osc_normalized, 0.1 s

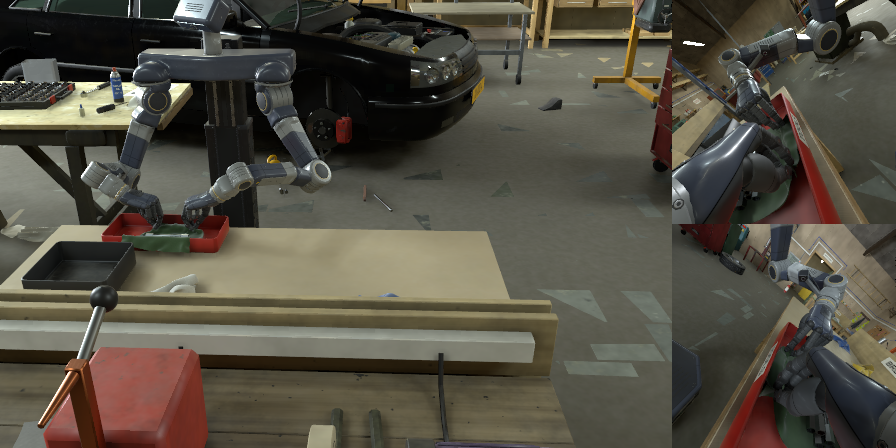R 404 -145 852, 0 24 -97, 0 97 24, 0, tips 17 43 124, 23 53 124, 6 47 125, -10 43 56, -22 42 51. L 407 -18 852, 0 -24 -97, -1 97 -24, 0, tips 13 -44 123, 23 -55 125, 2 -53 125, -10 -43 56, -22 -42 51. Base. Camera 2276 541 1744, -90 -5 -43, -5 100 -1

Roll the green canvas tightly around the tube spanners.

[0.000, 0.000, 0.000, 0.000, 0.000, 0.000, 1.00, -0.002, -0.022, 0.016, 0.003, 0.013, 0.011, -0.001, 0.022, 0.014, 0.000, 0.000, 0.000, 0.000, 0.000, 0.000, 0.000, 0.000, 0.000, 0.000, 0.000, 0.000, 1.00, -0.007, 0.019, 0.012, 0.001, -0.016, 0.002, -0.001, -0.012, 0.008, 0.000, 0.000, 0.000, 0.000, 0.000, 0.000, 0.000, 0.000, 0.000]
